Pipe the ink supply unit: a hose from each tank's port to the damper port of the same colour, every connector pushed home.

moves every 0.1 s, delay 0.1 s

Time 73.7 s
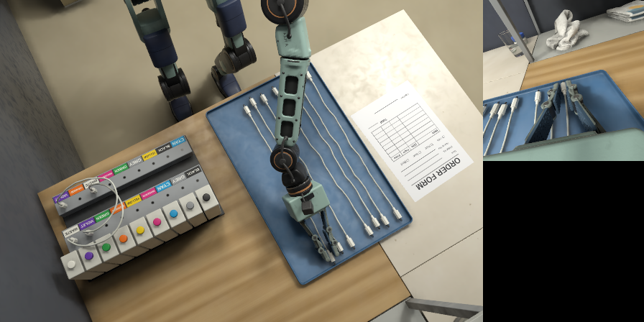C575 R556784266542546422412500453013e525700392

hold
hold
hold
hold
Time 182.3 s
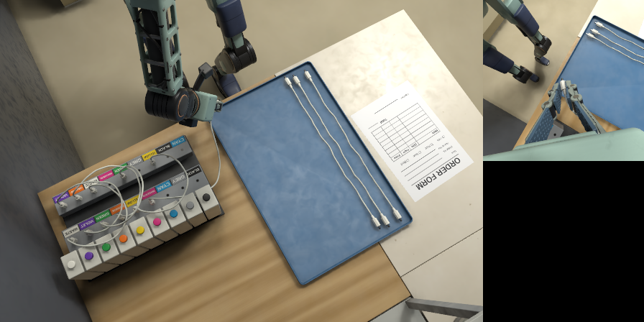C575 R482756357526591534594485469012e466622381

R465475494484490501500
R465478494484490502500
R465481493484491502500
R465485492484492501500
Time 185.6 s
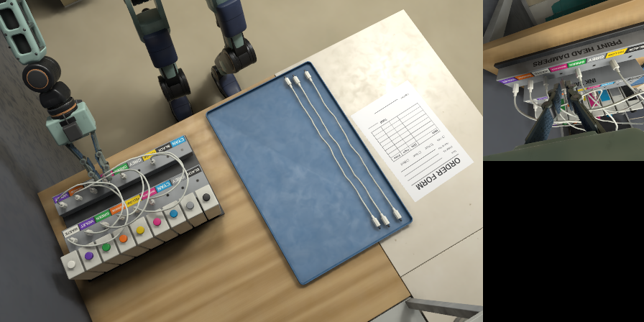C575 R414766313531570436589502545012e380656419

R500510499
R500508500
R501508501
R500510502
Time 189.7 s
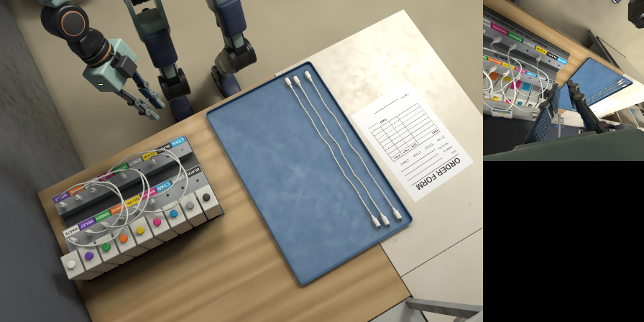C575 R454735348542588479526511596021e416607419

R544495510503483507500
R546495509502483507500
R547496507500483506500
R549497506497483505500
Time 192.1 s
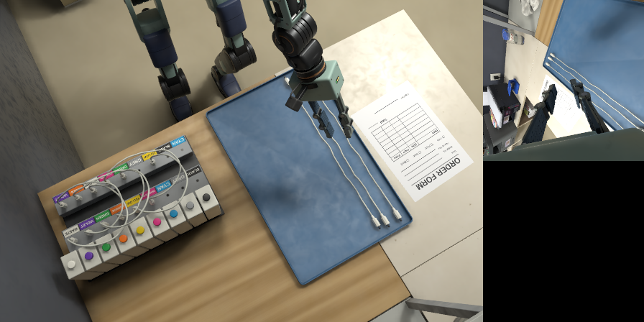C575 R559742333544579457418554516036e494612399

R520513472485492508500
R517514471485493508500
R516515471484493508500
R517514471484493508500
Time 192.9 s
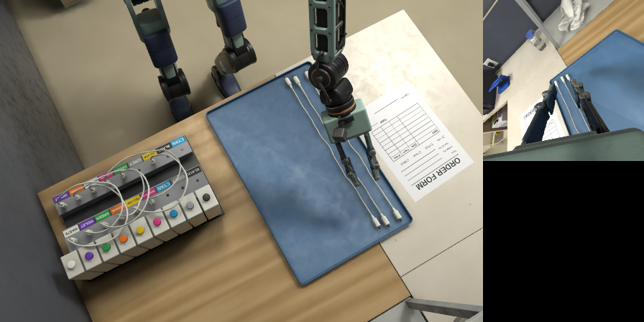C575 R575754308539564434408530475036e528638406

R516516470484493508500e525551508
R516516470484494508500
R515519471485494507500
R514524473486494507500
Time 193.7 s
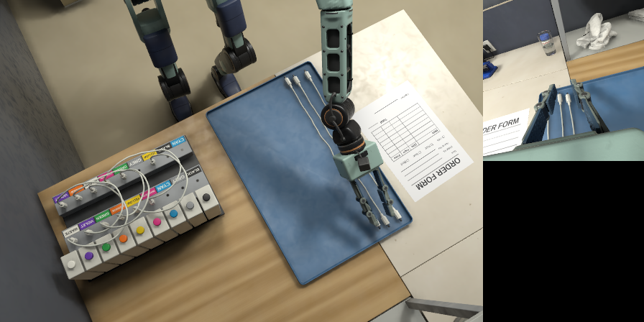C575 R587773288542546422412500453036e541686409

R498510499
hold
hold
hold
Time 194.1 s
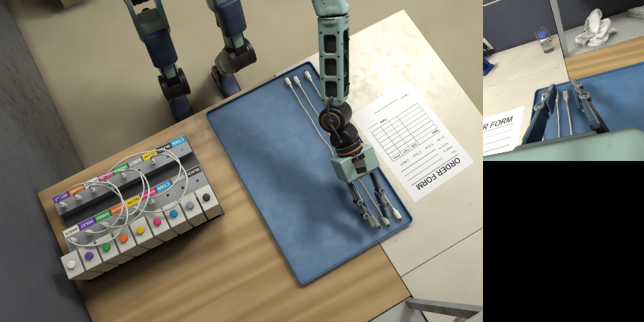C575 R587776288542545421412500453036e540689409

hold
R499500500
hold
hold
hold
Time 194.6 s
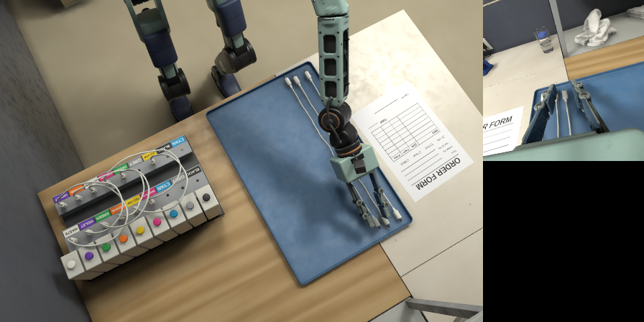C575 R586776288541545421411500453036e540689409

R500507499501500500485
R500514499
R499515499
R500512500500499500500
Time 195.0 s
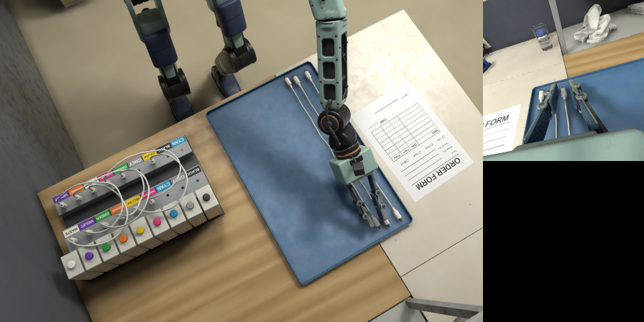C575 R586780287541546422411500454021e539692408

R500510500
R499509500
R500505500
hold
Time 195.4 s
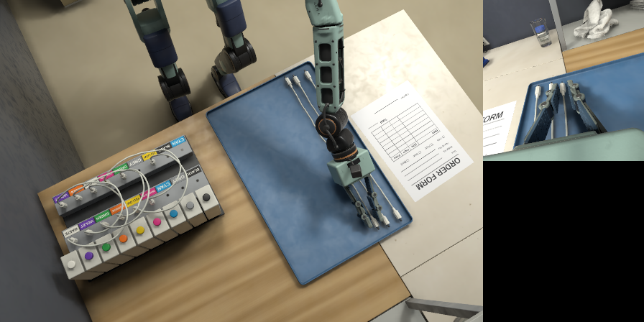C575 R586784287542546422412500453021e538696408

hold
R500500500500500500480
hold
hold
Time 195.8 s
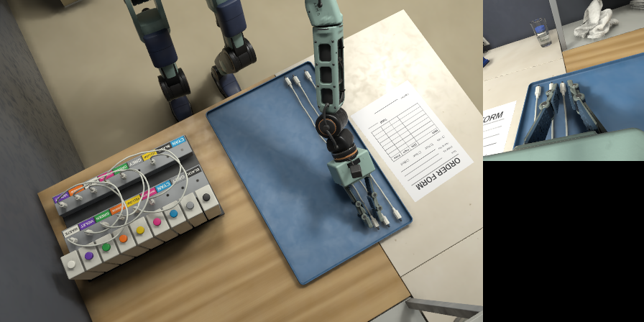C575 R586784287542546422412500453014e538696408

hold
hold
hold
hold
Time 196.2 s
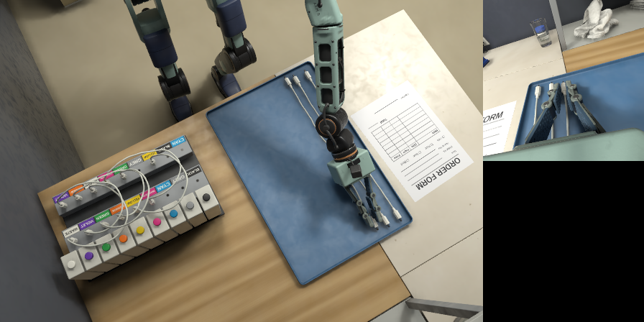C575 R586784287542546422412500453012e538696408

hold
R500490500
R499480501501501500500
R495473507504504496500e507462504
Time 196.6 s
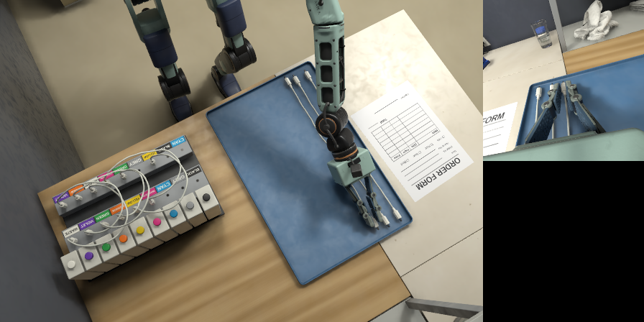C575 R586781287542546422412501453012e539694408

R488471512506508492500e507454505
R485475516508510490500
R484479518510511488500
R483482519510511488500
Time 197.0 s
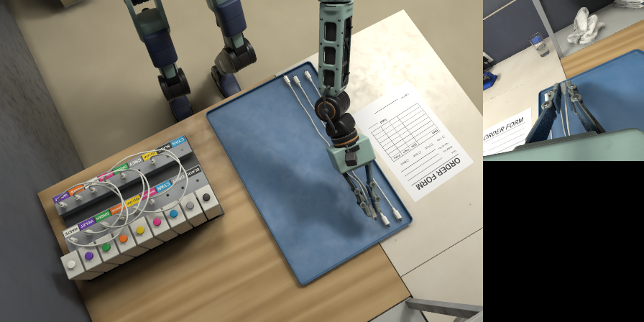C575 R581770293539549422408516464012e541677410

R483481519510512488500
R483481519510512489500
R483481519511512488500
R483482518510511488500
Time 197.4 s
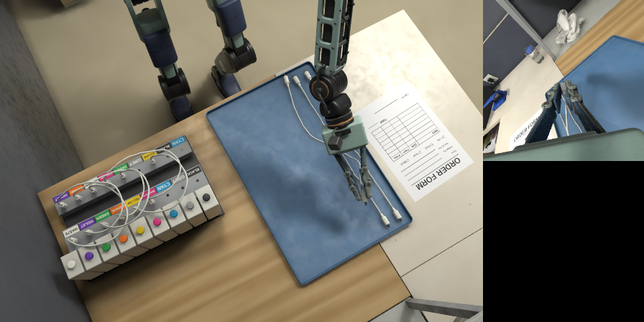C575 R574761302534553423408537484012e540659412

R482481518510511488500
R482481518510511488500
R482481518510512488500
R483482518510512488500
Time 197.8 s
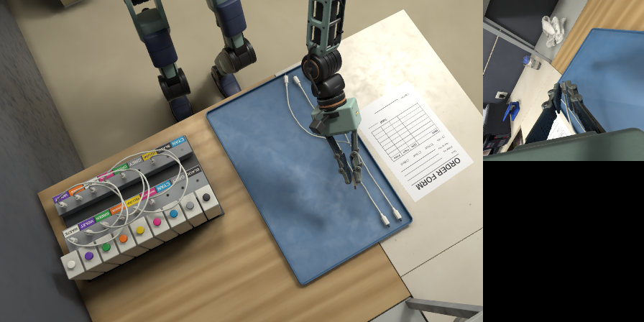C575 R566753310532558425416554506012e535642413

R483481518510511488500
R482482517510511488500e474466497
R482483517510512489500e474469498
R482485516510512489500e475473500
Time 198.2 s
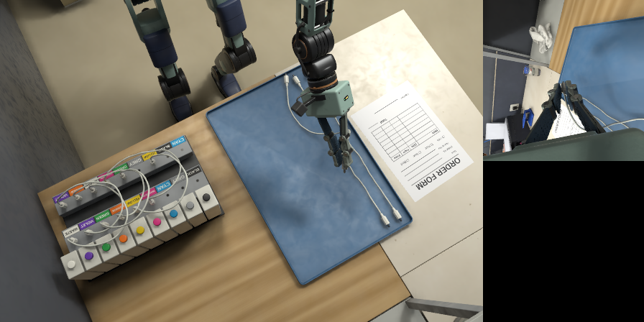C575 R558744320530564429432567531012e523624413

R482486515510512489500
R482488513510512489500
R481489511509513489500
R481491511509513489500
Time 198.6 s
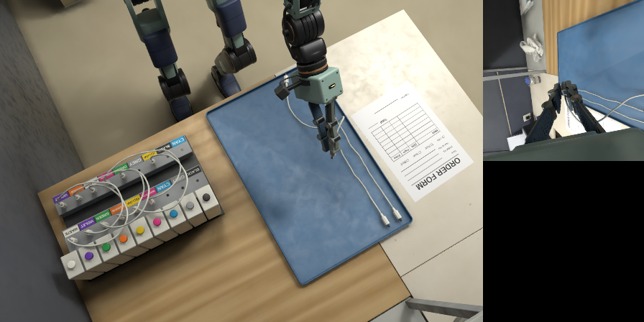C575 R550738326528568433452571552012e512614413

R480493510509513490500
R479495508509513491500
R480495508509514490500
R479496507509514490500
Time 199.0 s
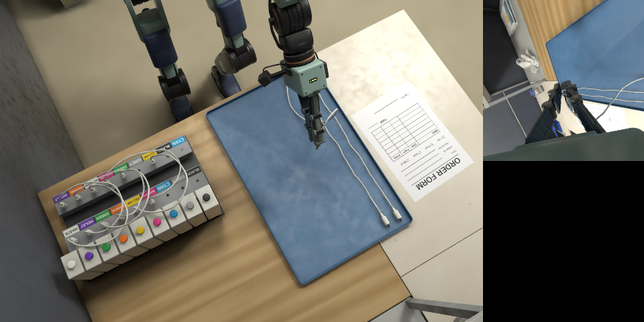C575 R543736330526572436472569567012e506609413

R479499506509514491500
R479501504509514492500
R479501503509514492500
R478503502509514492500
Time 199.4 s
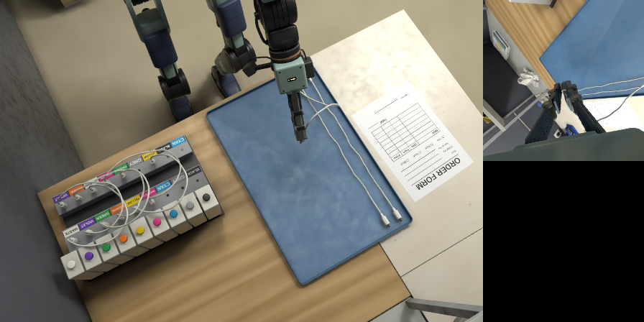C575 R532736333522578441501560580012e496605412

R478504501509515492500
R478506500509515492500
R477507499509515493500
R476508499509515493500
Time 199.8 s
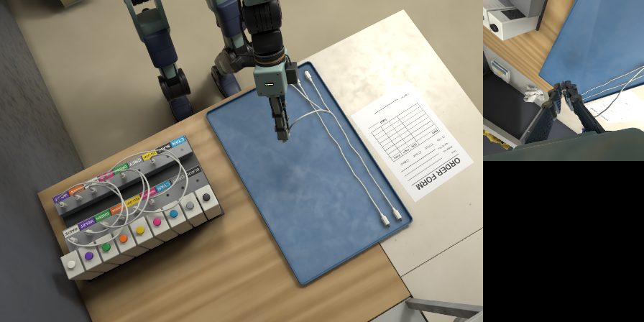C575 R522738333519583447526548584012e489604409

R477508498508515492500
R477508498508515492500
R476509497508515493500
R476510496508515493500
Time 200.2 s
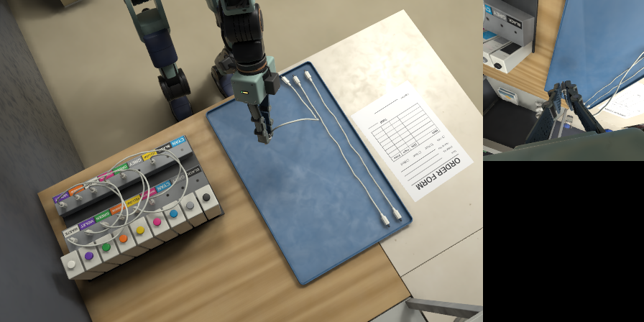C575 R512742332517587453551533580012e481604404

R476511496508515492500
R475511495507516492500
R474512493507516492500
R473516490506516492500
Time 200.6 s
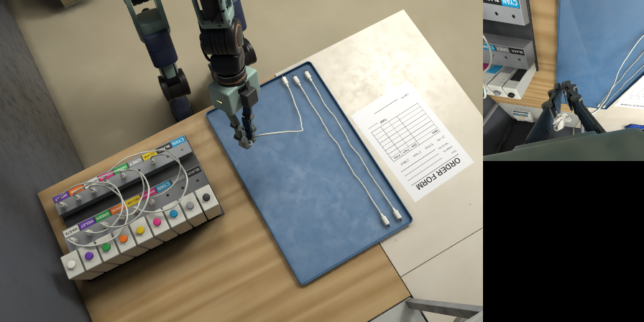C575 R501747330517590459571517568012e471607397

R471519487505516491500
R468522483503516492500
R465523479501515493500
R464517478500510495500
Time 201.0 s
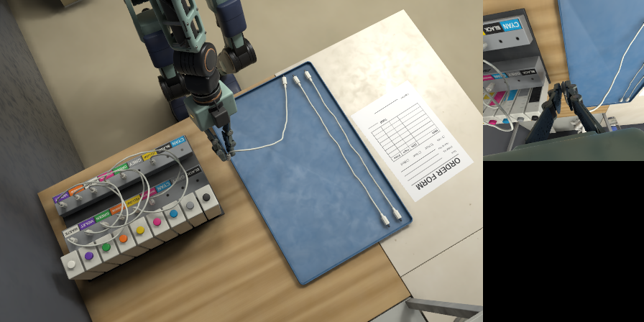C575 R489755324518590460585506552012e460613390

R464509479500505497500
R465503481
R466500482499501500500
R466500482
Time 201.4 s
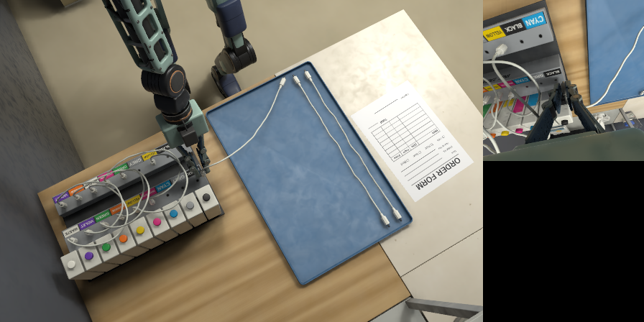C575 R474758315519589459589502545012e445620385

R466499482
R467500482
R468500483
R475500487
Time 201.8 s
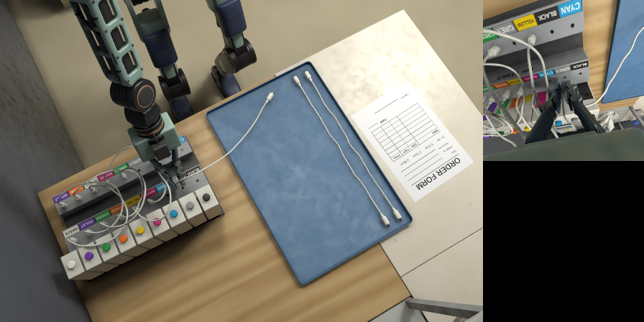C575 R457758307519589458589502545012e434624385

R484500492
R492500496
hold
hold
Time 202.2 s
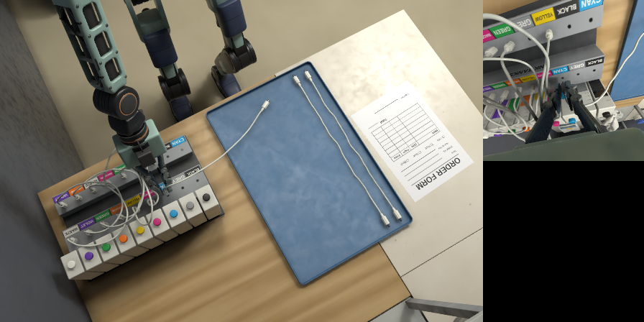C575 R453758304519589458589502545012e432625385

hold
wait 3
R500504500501500500500
R500509500502500499500
R501510500
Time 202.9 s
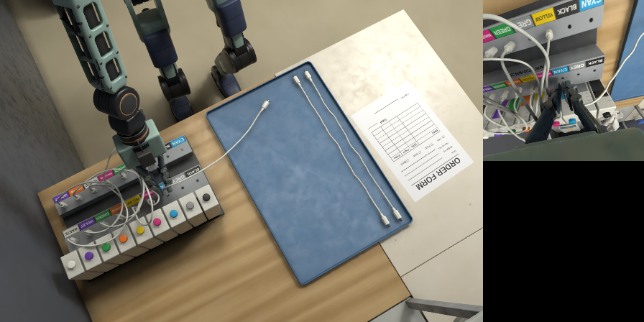C575 R453760304519589459589502545012e432626384

R500509500
R500508501
R500510501
R500516502
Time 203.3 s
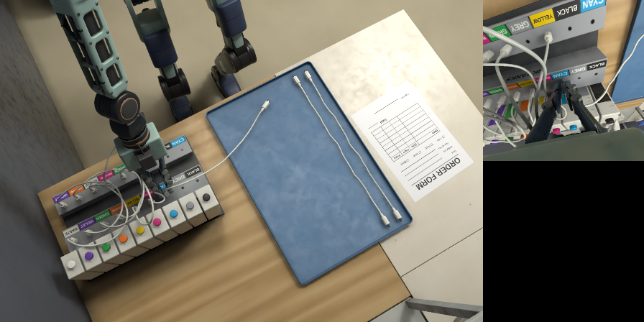C575 R453762304519589459589501545012e431628383

R500520503
R500523504
R501526504
R501524504
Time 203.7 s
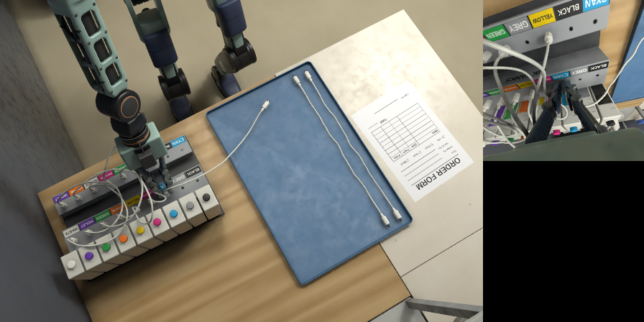C575 R453764304520588456589502545012e427631382

R500521504
R500515503
R501508502
R501501501
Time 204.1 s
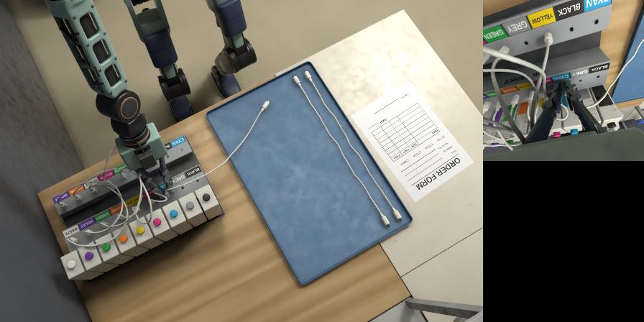C575 R453765304520588456589502545012e427631383

R501497500
R500496500
hold
hold
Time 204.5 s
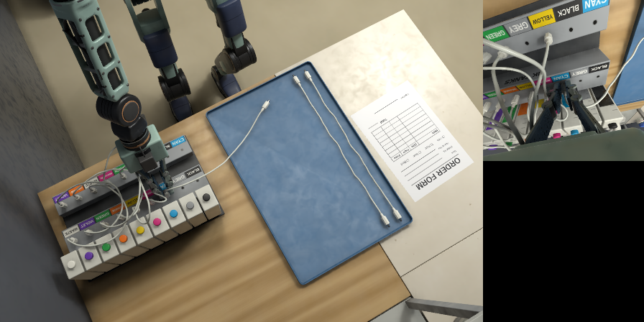C575 R453765304519590460589501545012e431630382

R500496500499500500510
R500496500499500500509
R500497501
hold
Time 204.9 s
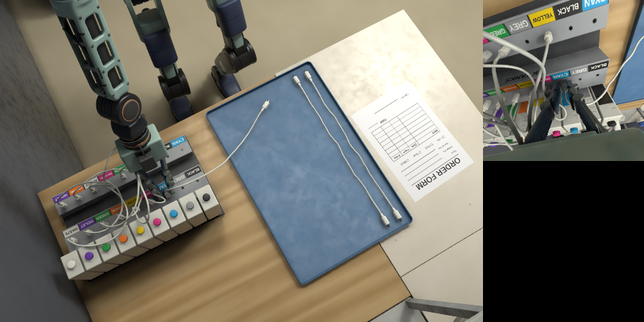C575 R453763304519589459589502545021e431629382

hold
hold
hold
R498491504
R496479508
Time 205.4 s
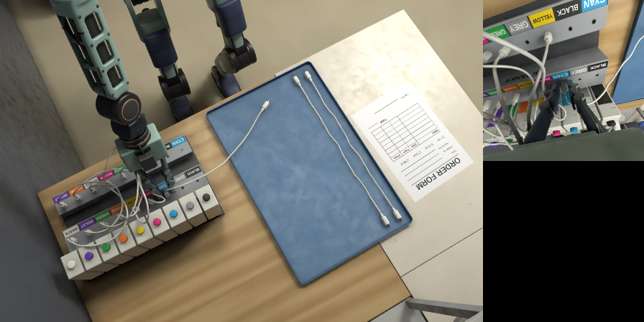C575 R453763304519589459589501545021e431628383

R495464514502501499500e509470521
R495455518505503497500e516463526
R498452522509505495500
R499454525513508494500
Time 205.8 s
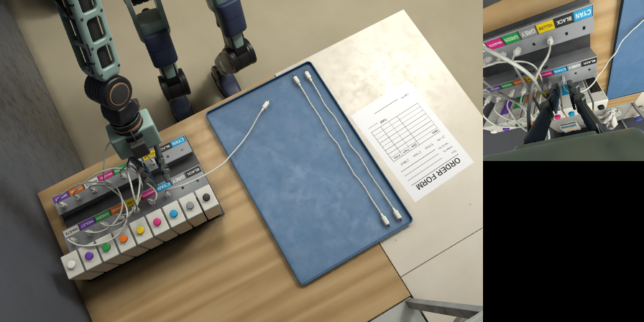C575 R451749310520590461590498543021e434617391

R505462527515510494500
R510470527516510494500
R515480528517510494500
R520489529517510495500
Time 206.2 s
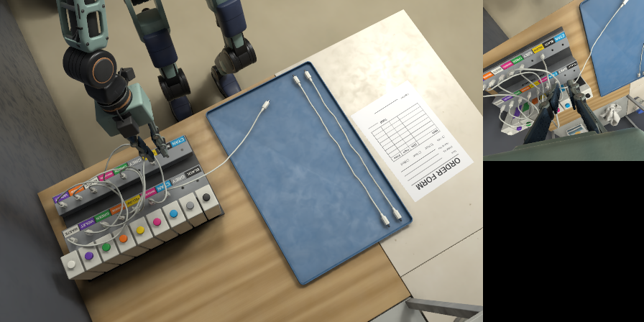C575 R454731322525595479595481526021e446604401

R525496530517509496500
R528500531517509496500
R530504531517509496500
R531508531517509497500
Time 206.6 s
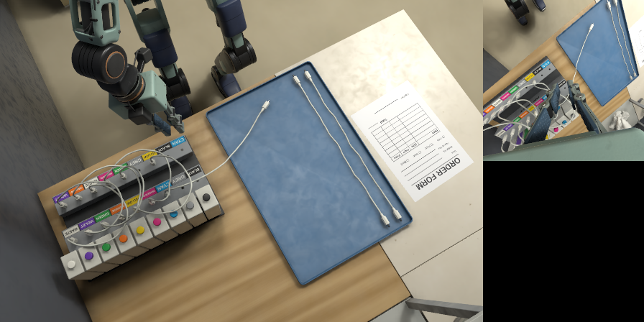C575 R465729336529596499595471506021e452604401

R533511530517509498500
R534513528517509498500
R534515526518509498500
R533517524517509499515
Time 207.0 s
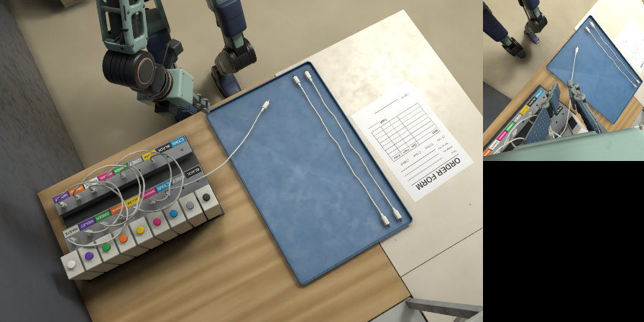C575 R478733347533593516594469487021e456606398

R533520521517509500500
R535522520517509501500
R535525516517508501500
R535528514517508502500
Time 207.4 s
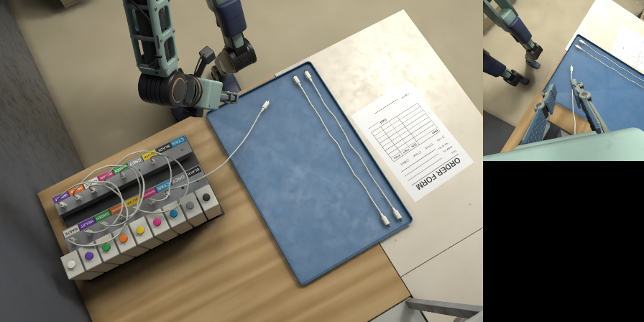C575 R495743357537585537591477465036e464617385

R535530512517508503500
R534531511517508503500
R533533510516508503500
R530535509514507502500
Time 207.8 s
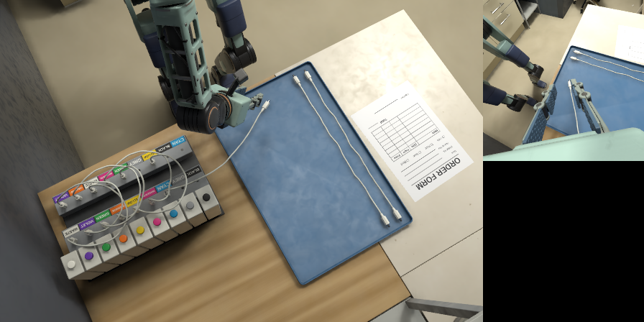C575 R508754362538576552587490452036e471630376

R520536506508505501500
R510535504504503501500
R504527502
R501519501
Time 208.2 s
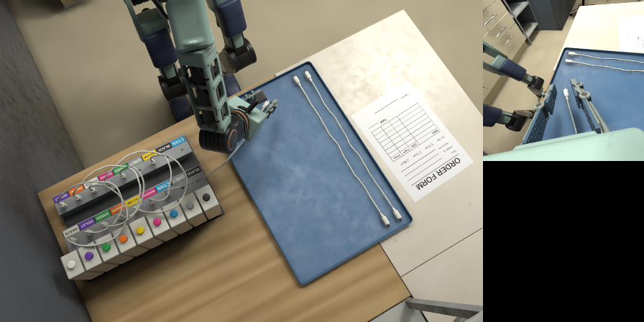C575 R517770365540569561583500445036e476647368

R500509499
hold
hold
hold
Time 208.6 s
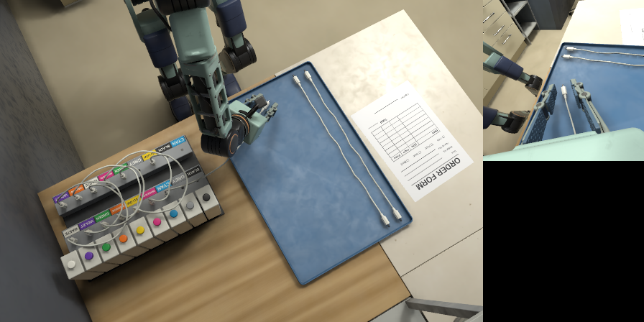C575 R517775365540569560583500444036e476652367

hold
hold
hold
R498505501499500500485
R496510502
